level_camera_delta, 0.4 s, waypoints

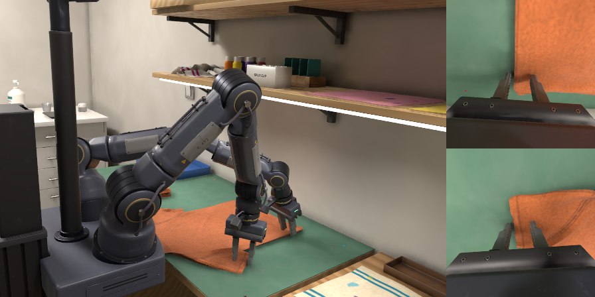R 79 594 1064, -5 100 2, -94 -5 33, 36. L 244 591 1265, 25 94 24, -59 -5 81, 36. Base. Camera 615, 1 24 97, 100 -4 0

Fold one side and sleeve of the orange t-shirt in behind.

R500504500 L502507502 B500500500
